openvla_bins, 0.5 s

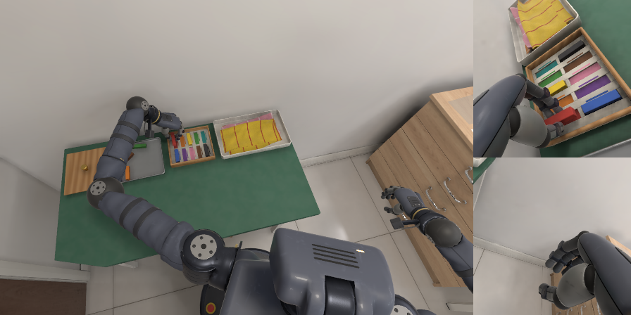R 524 158 859, -2 32 95, 6 -95 32, 25, tips 15 27 125, 21 67 125, 4 67 125, -12 67 121, -28 69 109. L -264 -83 1028, -15 50 85, -93 21 -29, 9, tips 15 -34 124, 24 -57 126, 6 -59 125, -10 -43 56, -22 -42 51. Base. Camera 924, 3 -47 -88

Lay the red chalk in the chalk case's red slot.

128 128 128 128 128 128 66 128 128 128 128 128 128 128 128 128 128 128 128 128 128 128 130 131 139 128 128 128 0 128 128 128 128 128 128 128 128 128 128 128 128 128 128 128 128 128 128
